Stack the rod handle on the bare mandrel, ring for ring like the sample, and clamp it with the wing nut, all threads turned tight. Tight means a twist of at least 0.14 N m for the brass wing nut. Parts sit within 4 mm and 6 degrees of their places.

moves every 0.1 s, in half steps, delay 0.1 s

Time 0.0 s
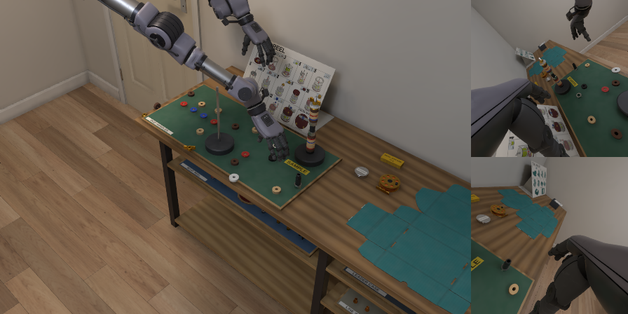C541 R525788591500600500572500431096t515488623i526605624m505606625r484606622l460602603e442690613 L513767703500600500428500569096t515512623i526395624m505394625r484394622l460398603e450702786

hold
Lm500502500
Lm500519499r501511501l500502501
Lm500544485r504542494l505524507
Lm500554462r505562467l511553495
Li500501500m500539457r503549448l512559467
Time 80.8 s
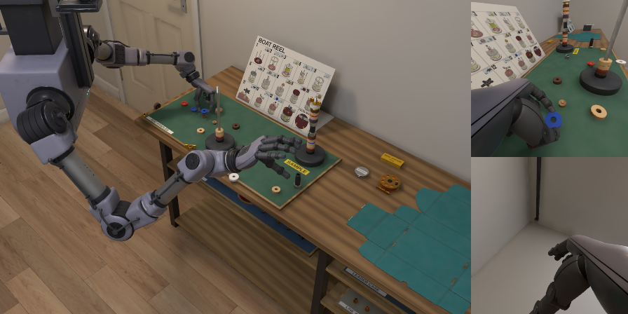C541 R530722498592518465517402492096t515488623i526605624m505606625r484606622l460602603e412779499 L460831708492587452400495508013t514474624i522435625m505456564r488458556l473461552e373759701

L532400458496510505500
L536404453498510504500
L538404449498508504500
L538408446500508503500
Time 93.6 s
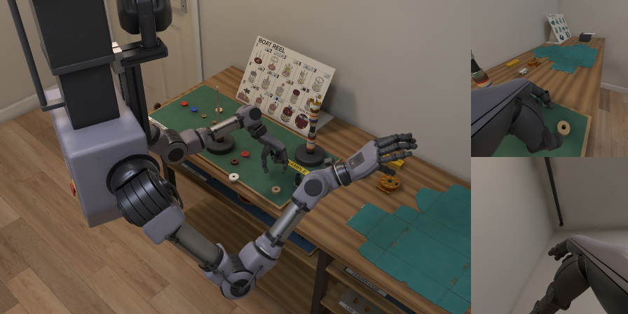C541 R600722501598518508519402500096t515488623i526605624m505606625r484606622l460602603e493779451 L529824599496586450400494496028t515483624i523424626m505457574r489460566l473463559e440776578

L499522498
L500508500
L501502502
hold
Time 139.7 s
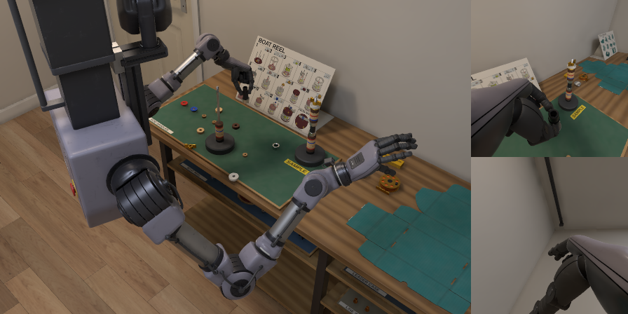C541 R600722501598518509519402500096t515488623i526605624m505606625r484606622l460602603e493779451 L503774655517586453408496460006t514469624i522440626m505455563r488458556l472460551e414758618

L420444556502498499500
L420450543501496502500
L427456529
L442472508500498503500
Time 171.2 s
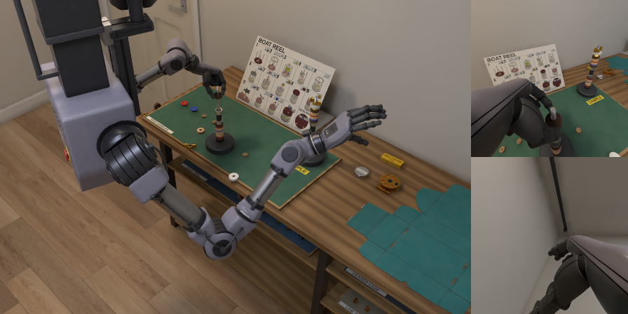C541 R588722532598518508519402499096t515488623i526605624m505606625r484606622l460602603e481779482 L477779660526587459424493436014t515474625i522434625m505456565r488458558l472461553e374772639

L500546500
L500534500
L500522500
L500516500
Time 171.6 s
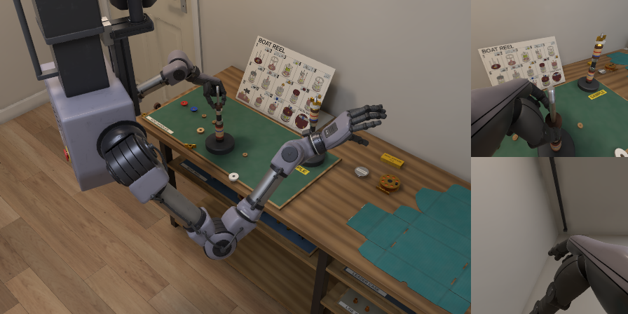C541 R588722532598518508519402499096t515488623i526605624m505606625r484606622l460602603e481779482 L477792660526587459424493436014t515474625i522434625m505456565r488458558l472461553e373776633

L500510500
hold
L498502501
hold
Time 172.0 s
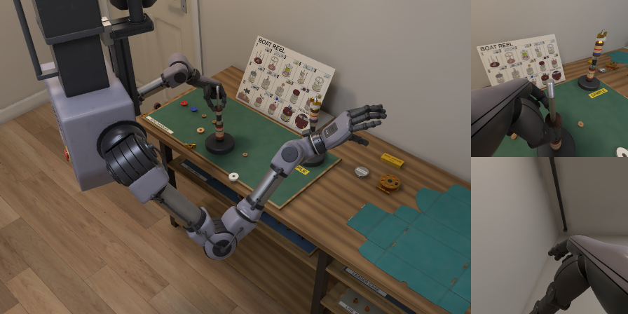C541 R588722532598518508519402499096t515488623i526605624m505606625r484606622l460602603e481779482 L477794659526587459424493436014t515474625i522434625m505456565r488458558l472461553e373777632

L500500500
Lt501492498
Lt501493498
Lt501496499i500504499
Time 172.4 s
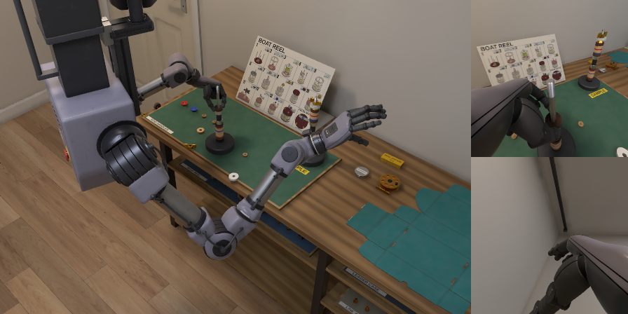C541 R588722532598518508519402499096t515488623i526605624m505606625r484606622l460602603e481779482 L477794660526587459424493436014t515474625i522434625m505456565r488458558l472461553e373777632

Lt500499500i500501500
Lt500501500i500499500
hold
Lt500501500i500499500
Lt500501500i500499500
Lt500504500i500496500
Lt500504500
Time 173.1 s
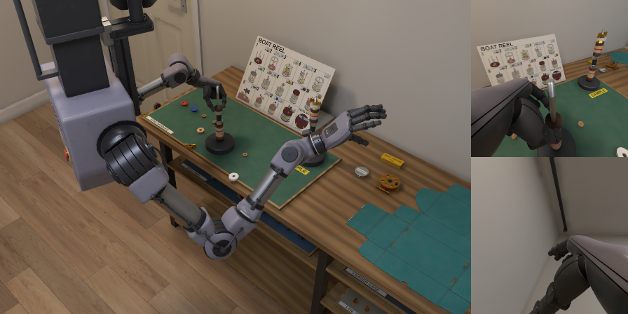C541 R588722532598518508519402499096t515488623i526605624m505606625r484606622l460602603e481779482 L477794660526587459424493436017t515476625i522432625m505456565r488458558l472461553e373777632

Lm500501504r500501504l500501503
Lt500501500m500500506r500501505l500501504
L498500504t500502500i500498500m500500506r500501505l500501504
L492500513t500504500i500495500m500500505r500501504l500501504
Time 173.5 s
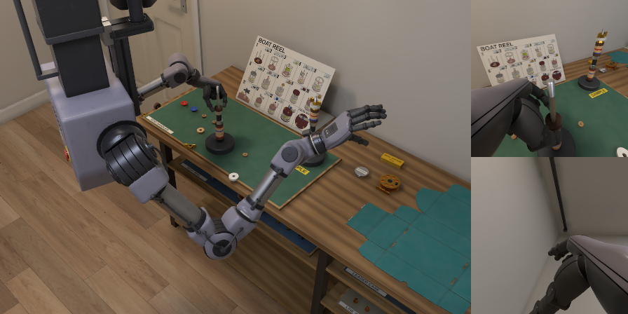C541 R588722532598518508519402499096t515488623i526605624m505606625r484606622l460602603e481779482 L477794660526587459424493436022t515480625i523429625m505456569r489459562l473462556e373777632

L482498527r500501503
L472490544m500500502
L462488561498494501500r500500501
L455496572500484503500m500500501
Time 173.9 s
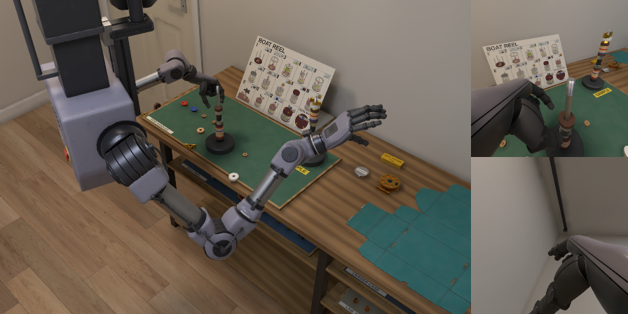C541 R588722532598518508519402500096t515488623i526605624m505606625r484606622l460602603e481779482 L472793667526587459424493435028t515483625i523424625m505457573r489460565l473462559e368771638

L453510576501476504500
L456526570501468504500
L460536562500464503500
L463542555500462503500
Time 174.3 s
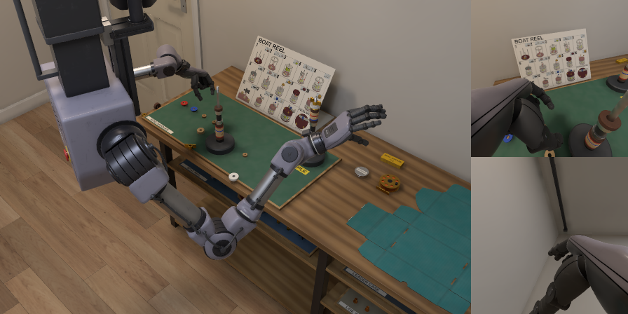C541 R588722532598518508519402499096t515488623i526605624m505606625r484606622l460602603e481779482 L463796682531588464438490422028t515484625i523424625m505457574r489460566l473462559e358760646

L465544551501462502500
L467544547501462502500
L466546543503462500500
L470546541502462499500
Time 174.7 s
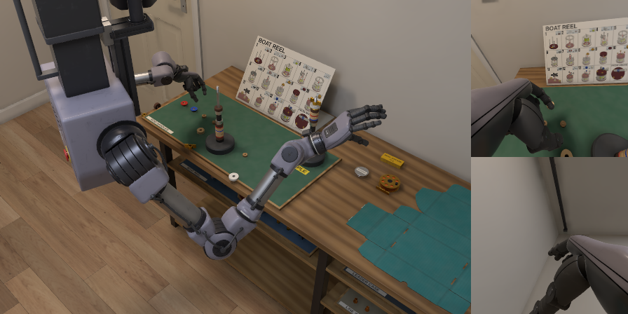C541 R588722532598518508519402500096t515488623i526605624m505606625r484606622l460602603e481779482 L456805694539588474463490408028t515484625i523424625m505457574r489460566l473462559e355761644

L469548539502462499500
L469546539502462499500
L467548537503462498500
L467548537503462498500
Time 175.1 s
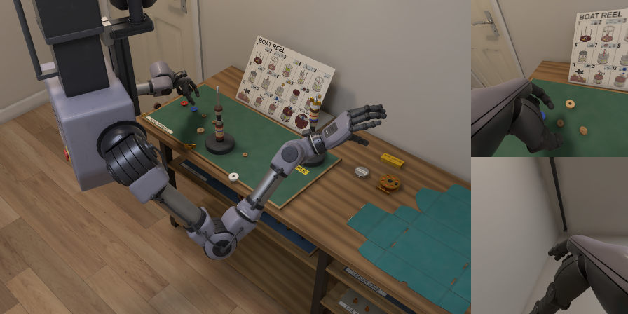C541 R588722532598518508519402499096t515488623i526605624m505606625r484606622l460602603e481779482 L449816703546588487490491401028t515484625i523424625m505457574r489460566l473462559e356767638

L470544533504462499500
L472542534504464499500
L475540530503468498500
L477534523503474498500
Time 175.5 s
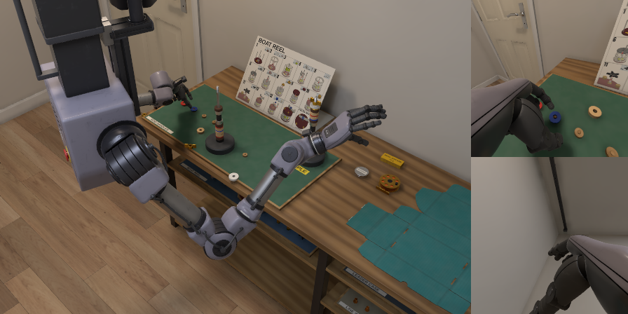C541 R588722532598518508519402499096t515488623i526605624m505606625r484606622l460602603e481779482 L443825711548588502516493402028t515484625i523424625m505457574r489460566l473462559e360774633

L483524517503480498500
L489516512503486500500
L495508506501492502500
L498502504500496500500
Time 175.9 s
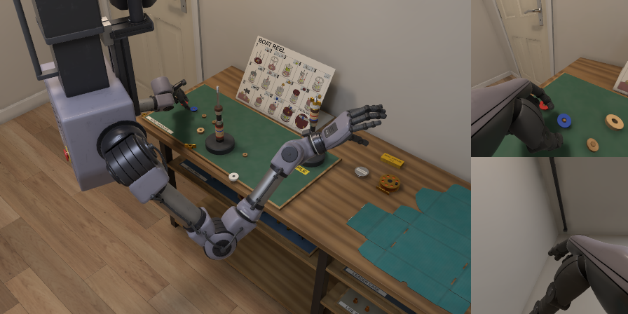C541 R588722532598518508519402499096t515488623i526605624m505606625r484606622l460602603e481779482 L439830715548587510529495404028t515484625i523424625m505457574r489460566l473462559e363777630

hold
L500500500
hold
L503500500
L508502504
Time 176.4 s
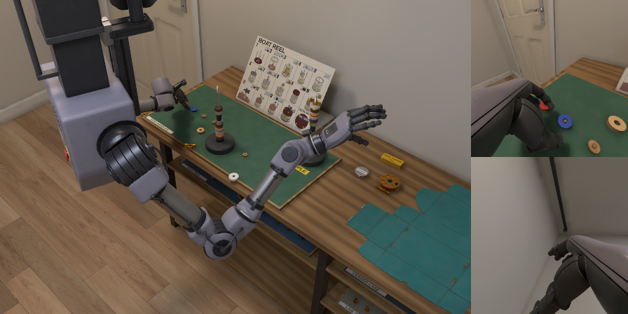C541 R588722532598518508519402499096t515488623i526605624m505606625r484606622l460602603e481779482 L439830715548587510530494405028t515484625i523424625m505457574r489460566l473462559e364777630

L514506510
L523512516
L525520519
L522526514
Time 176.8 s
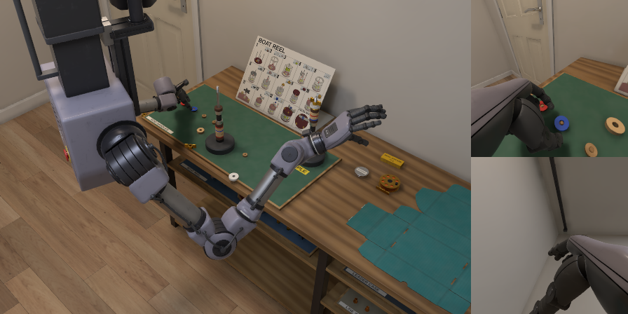C541 R588722532598518508519402499096t515488623i526605624m505606625r484606622l460602603e481779482 L442831717548587510530494405028t515484625i523424625m505457574r489460566l473462559e369778630

L513530508
L505528504
L501522502t500497500i500502500
L500514500t501495500i500504500
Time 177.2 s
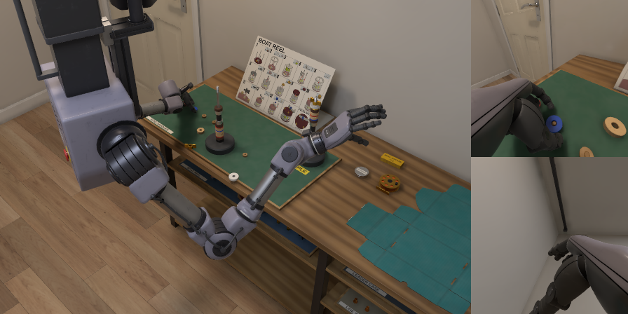C541 R588722532598518508519402499096t515488623i526605624m505606625r484606622l460602603e481779482 L445837719548587510530494405028t515484625i523424625m505457574r489460566l473462559e377780629

L500508500t500499500i500501500
Lt500500499i500501500
Lt500501500
Lt500499500
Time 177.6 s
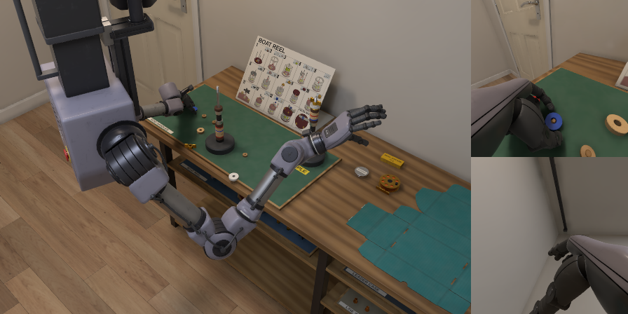C541 R588722532598518508519402499096t515488623i526605624m505606625r484606622l460602603e481779482 L446839719548587510530494405024t515481624i523426625m505457574r489460566l473462559e378780629

Lt500496500i500504500
Lt500495500i500505500
Lt500495500
Lt500496500i500505500
Lt500496500i500504500
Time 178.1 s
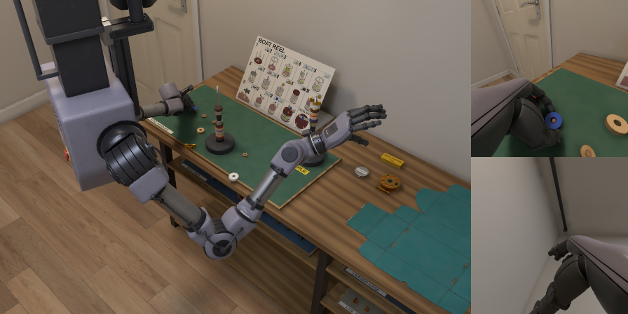C541 R588722532598518508519402499096t515488623i526605624m505606625r484606622l460602603e481779482 L446839719548587510530494405017t515477624i522431625m505457574r489460566l473462559e378780629

Lt500501500i500505500
Lt500497499i500503499
Lt501491498i500508498m500500498r500500498l500500498
Lt501484496i499512496m500500497r500500497
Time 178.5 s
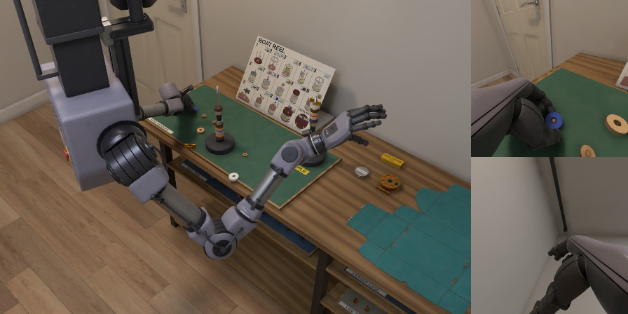C541 R588722532598518508519402499096t515488623i526605624m505606625r484606622l460602603e481779482 L446839719548587510530494405016t515477624i522435626m505457574r489460566l473462559e378780629

Lm500500497r500500497l500500497
Lt502486497i499513496m500500497r500500497
Lt503486497m500500497r500500497l500500498
Lm500500497r500500497l500500498
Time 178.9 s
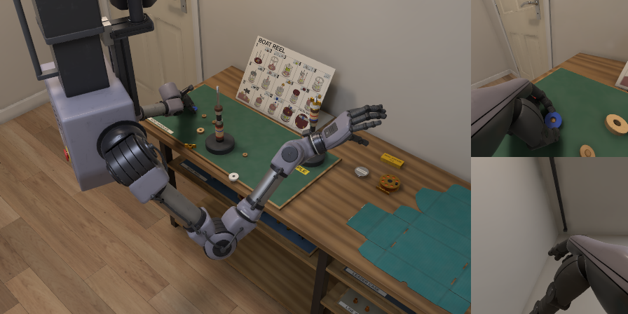C541 R588722532598518508519402499096t515488623i526605624m505606625r484606622l460602603e481779482 L446839719548587510530494405013t513474624i522435625m505457571r489460563l473462556e378780629

Lm500500497r500499497l500500498
hold
L498498501m500500497r500499498l500499498
L496488501
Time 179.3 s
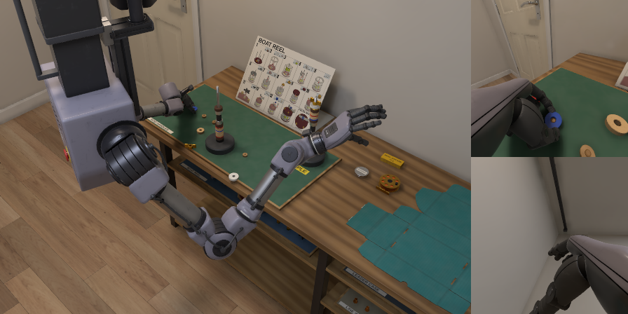C541 R588722532598518508519402499096t515488623i526605624m505606625r484606622l460602603e481779482 L446839719548587510530494405013t514474624i522435625m505456567r488459558l473462554e378780629

L496474501t504486497m500500497r500499498l500499498
L499450498500502500500
L506430491498508501500
L516414477498520501500i499514496m500498499r500499499l500499499
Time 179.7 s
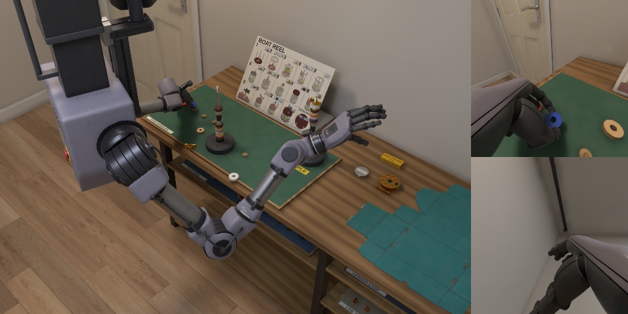C541 R588722532598518508519402499096t515488623i526605624m505606625r484606622l460602603e481779482 L445832719548587510529494404013t515474624i522435625m505456563r488458556l473461552e374779630

L525410466498530501500
L531412457497536502500
L533420453497538502500
L535424452497540502500
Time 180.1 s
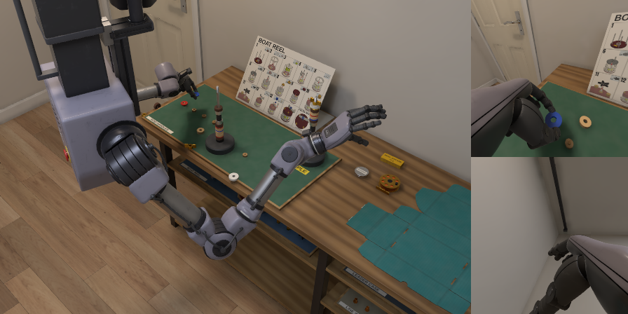C541 R588722532598518508519402499096t515488623i526605624m505606625r484606622l460602603e481779482 L450813711548588498508494401014t515474624i522435626m505455563r488457555l472460551e364773635

L532428451497540502500
L532432451497538502500
L532434451497538502500
L533432450497538500500
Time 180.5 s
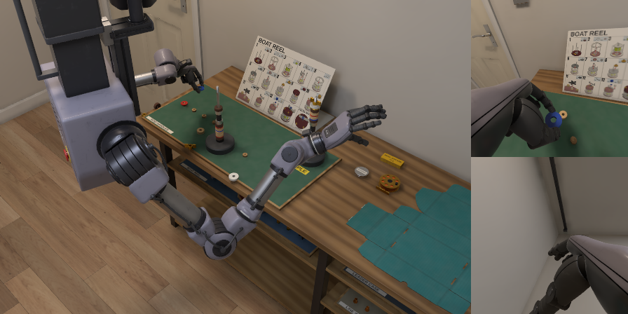C541 R588722532598518508519402499096t515488623i526605624m505606625r484606622l460602603e481779482 L457798699544589484480492402014t515474624i522435626m505455563r488457555l472460551e358764643

L532432448497538500500
L529434448498538501500
L531434447499540498500
L530438445499538498500
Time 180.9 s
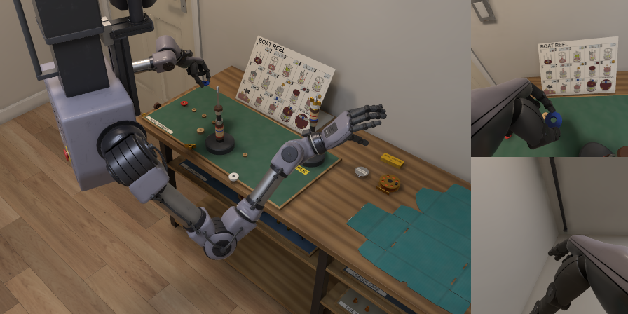C541 R588722532598518508519402499096t515488623i526605624m505606625r484606622l460602603e481779482 L463784688537589472454491412014t515474624i522435626m505455563r488457555l472460551e357755649

L530438442499538496500
L529442441499536496500
L527448445499532496500
L525462448498526494500
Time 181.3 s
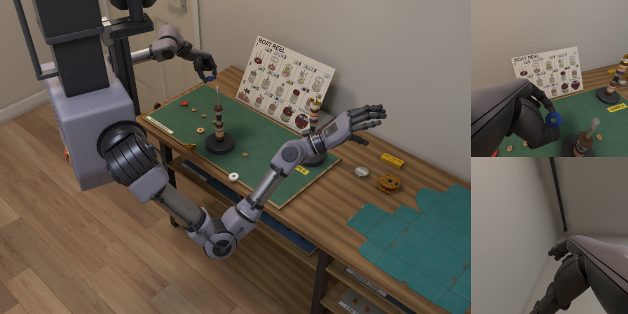C541 R588722532598518508519402499096t515488623i526605624m505606625r484606622l460602603e481779482 L469772676531588464434492425014t515474624i522435626m505455563r488457555l472460551e359750654

L522476455499518496500
L516492467500510497500
L511502480499504498500
hold
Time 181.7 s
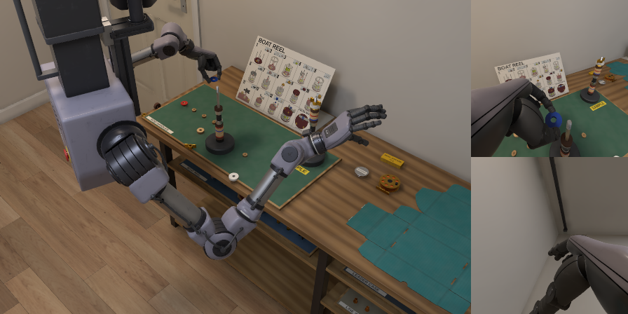C541 R588722532598518508519402499096t515488623i526605624m505606625r484606622l460602603e481779482 L473767666528587459423495436014t515474624i522435626m505455563r488457555l472460551e365754653

L502500499
hold
hold
L504502495
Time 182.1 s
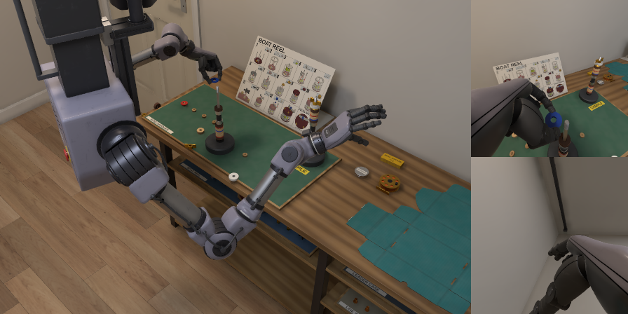C541 R588722532598518508519402499096t515488623i526605624m505606625r484606622l460602603e481779482 L474767665528587459423494436014t515474624i522435626m505455563r488457555l472460551e366756652

L508504487
L511504480501500502500
L511504478500500503500
L511504480
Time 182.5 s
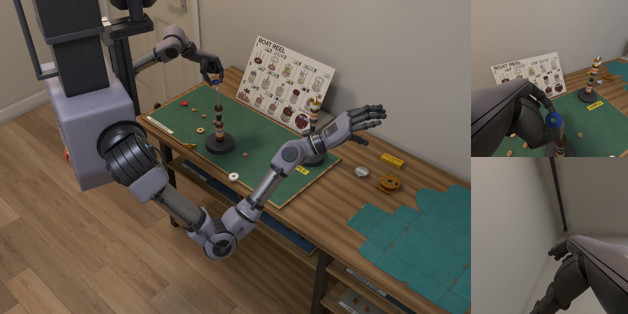C541 R588722532598518508519402499096t515488623i526605624m505606625r484606622l460602603e481779482 L475768662527587459423494436014t515474624i522435626m505455563r488457555l472460551e370760649

L509504484
L504504492
L500506497
L500506500
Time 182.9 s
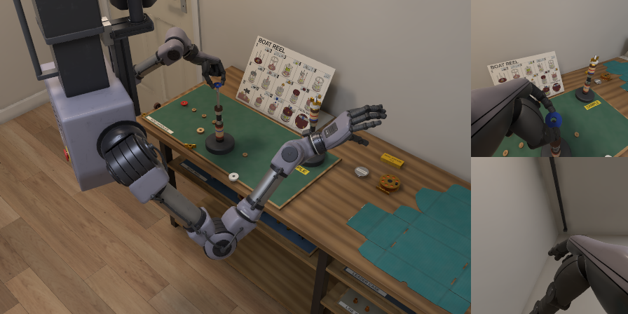C541 R588722532598518508519402499096t515488623i526605624m505606625r484606622l460602603e481779482 L477769660527587459423493436014t515474624i522435626m505455563r488457555l472460551e374765646

L500508500
L500508500
L500510500
L500512500
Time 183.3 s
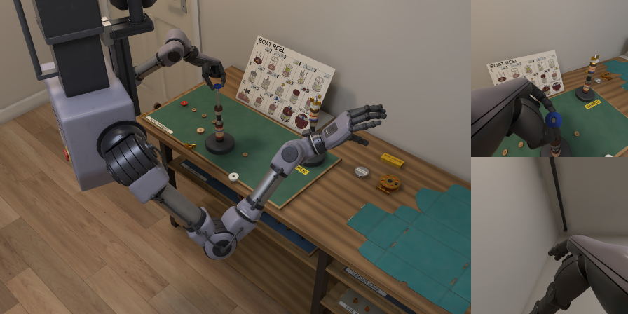C541 R588722532598518508519402499096t515488623i526605624m505606625r484606622l460602603e481779482 L477770660527587458423493436014t515474624i522435626m505455563r488457555l472460551e374766645

L500516500
L500516500t500492498i500506498l500499500
L500520500
L500530500t500491498
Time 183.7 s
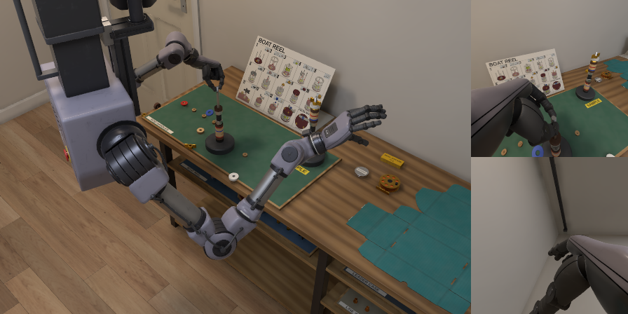C541 R588722532598518508519402499096t515488623i526605624m505606625r484606622l460602603e481779482 L477773660527587459423493436000t517465623i521445623m505455563r488457555l472460551e374767644

L500540500i499506498
L500548500t501490497
L500554500
L500556500t501489497i499506498
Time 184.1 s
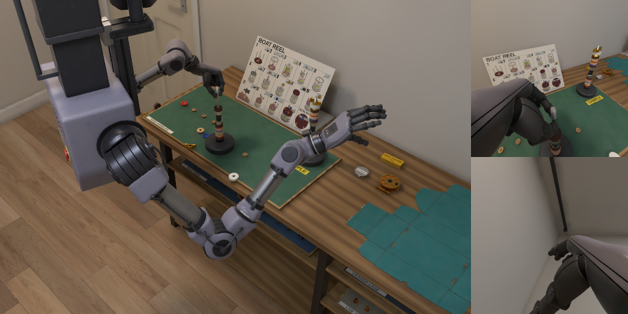C541 R588722532598518508519402499096t515488623i526605624m505606625r484606622l460602603e481779482 L477780660527587458423493436000t516465623i521446623m505455563r488457555l472459551e373771640

L502550499
L502540499
L500530500
L501522502
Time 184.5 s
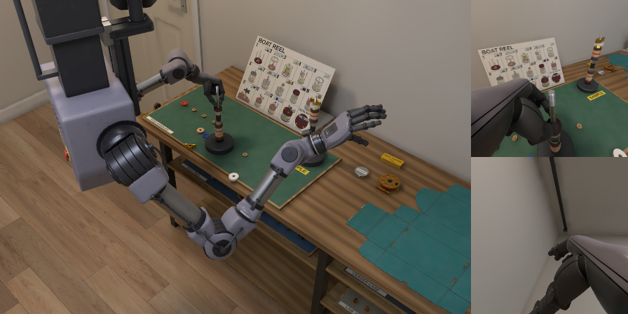C541 R588722532598518508519402499096t515488623i526605624m505606625r484606622l460602603e481779482 L477790659527587458423493436000t515465623i521446623m505455563r488457555l472459551e373775635

L501516502
hold
L502516499i500506498
hold
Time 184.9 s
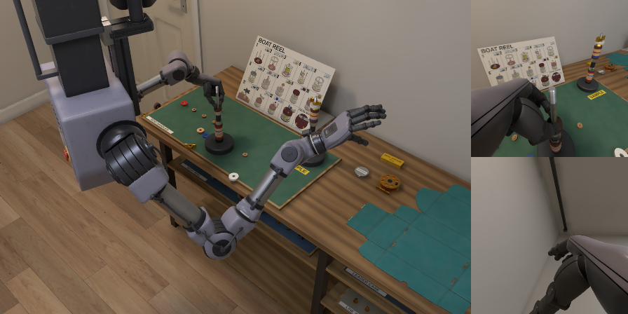C541 R588722532598518508519402499096t515488623i526605624m505606625r484606622l460602603e481779482 L476791660527587458423493436001t517466624i521447623m505455563r488457555l472459551e373776634

hold
Lt499490497
Lt500496499i500502499
Lt500499500i500499500
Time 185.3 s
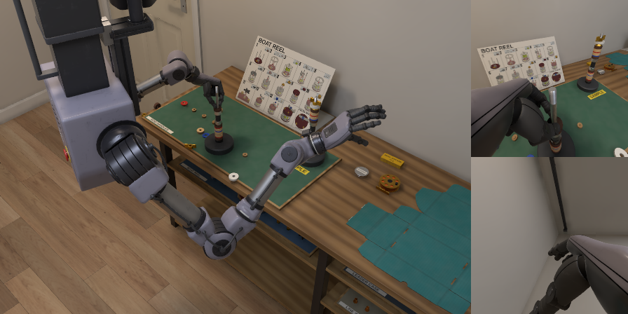C541 R588722532598519508519402499096t515488623i526605624m505606625r484606622l460602603e481779482 L476792660527587458423493436001t517467624i521448623m505455563r488457555l472459551e373776634

Lt500499500
Lt499500500i500498501
Li500497501
Lt499501500i501495501
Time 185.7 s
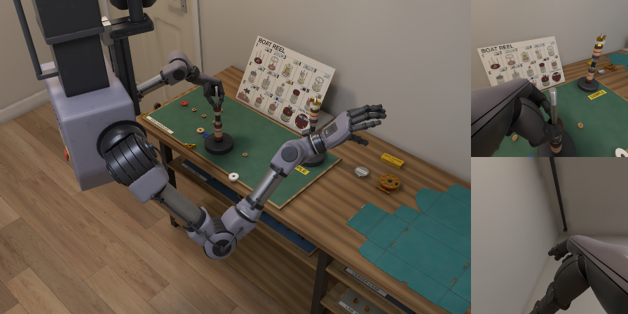C541 R588722532598518508519402499096t515488623i526605624m505606625r484606622l460602603e481779482 L477792660527587458423493436003t518470624i521448623m505455563r488457555l472459551e373776634

Lt498504500i501489502m500501502r500501502l500501502
Lt496509500i502481502m500502506r500502506l501502505
Lt494511500i502482502m500502507r500503507l501503506
Lt493512501i501491501m500501507r500502506l500502505
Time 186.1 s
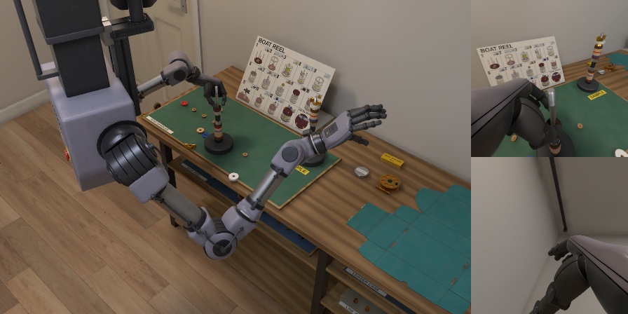C541 R588722532598518508518402499096t515488623i526605624m505606625r484606622l460602603e481779482 L477792660527587458423493436013t520473623i522433625m505456567r488459559l473461554e373776634

Lt494509501i500499501m500500505r500501505l500500504
L500500500t498504500i500500501m500500504l500500502
L497498509t501502500i500496500
L488498518t502500500
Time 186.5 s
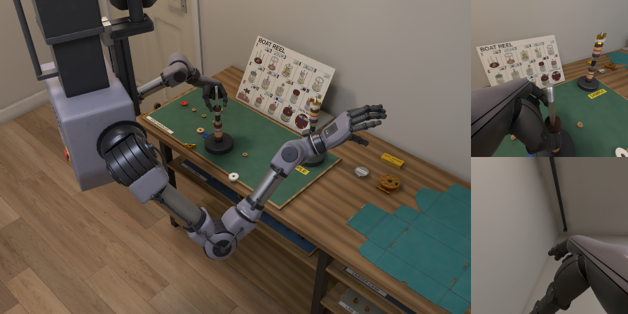C541 R588722532598518508519402499096t515488623i526605624m505606625r484606622l460602603e481779482 L477793660527587458423493436027t513484624i523427626m505457573r489460565l473462559e373777633

L477492533
L469486551
L464494560501502502500l500500501
L460510562500506503500
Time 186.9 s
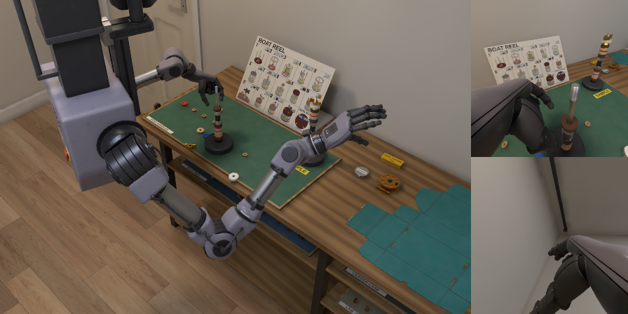C541 R588722532598518508519402499096t515488623i526605624m505606625r484606622l460602603e481779482 L472792668526587459423493436029t515484624i523423626m505457574r489460566l473463559e366769641

L458538556498510501500
L455566554498514501500
L458584544498518501500
L459594539499518498500
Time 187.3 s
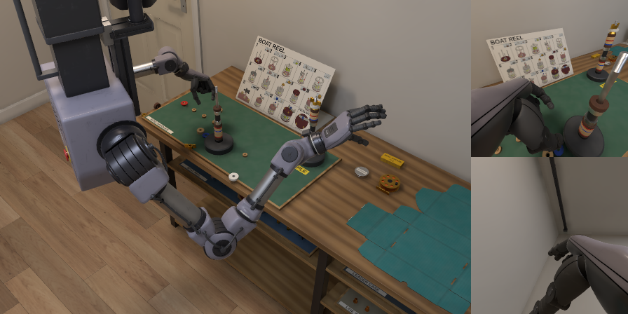C541 R588722532598518508519402499096t515488623i526605624m505606625r484606622l460602603e481779482 L463799679522587456419491442029t515484624i523423626m505457574r489460566l473462560e360759647

L463596528500518497500
L464594522503516498500
L471578518503512498500
L478560513503508498500
